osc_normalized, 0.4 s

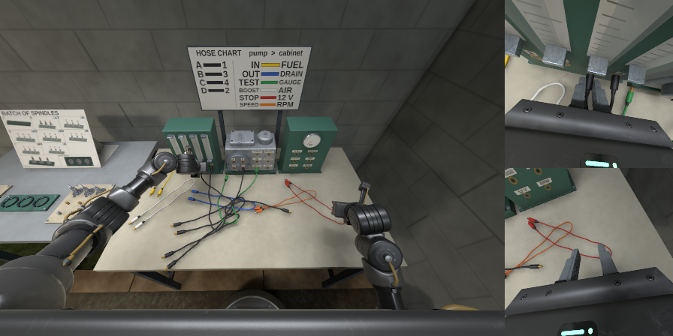R 452 -341 142, 62 -18 -76, -18 -98 8, 33. L 694 260 74, 58 1 -81, 1 -100 0, 13. Base. Head 0 48. Camera 127 0 718, 67 0 -74, 0 -100 0

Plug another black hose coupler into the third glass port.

[0.000, 0.000, 0.000, 0.000, 0.000, 0.000, 0.39, 0.027, -0.001, 0.000, 0.004, -0.013, 0.005, 0.99, 0.000, 0.000, 0.000, 0.000, 0.000]
